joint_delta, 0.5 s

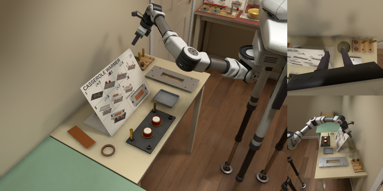R joints -36 110 77 88 95 85 -54, 862 -110 289, 50 -1 -86, -3 -100 0, 36. Torso joints 643. Base. Camera 479 1130 1011, 20 -72 -66, -97 -25 -1

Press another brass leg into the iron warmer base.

R673460574404553433520500 B500500500
